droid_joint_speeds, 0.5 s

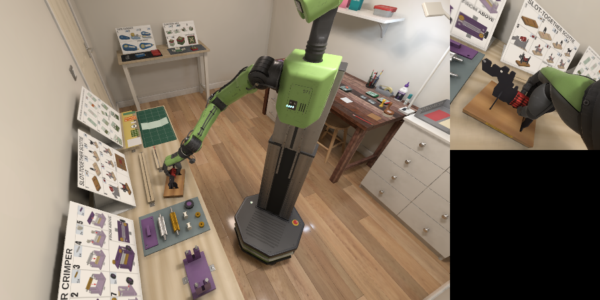R joints -21 47 99 -59 80, 373 -498 83, 8 -9 -99, 57 -81 12, 24, tips 15 27 124, 23 67 125, 6 66 125, -10 42 56. Torso joints 861. Base. Camera 867 105 940, -63 -36 -69, -49 87 0

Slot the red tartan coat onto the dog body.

[0.00, 0.00, 0.00, 0.00, 0.00, 0.61, 0.000, -0.021, 0.001, 0.000, 0.017, 0.001, 0.001, 0.020, 0.001, 0.000, 0.000, 0.006, 0.000, 0.000, 0.000, 0.000]
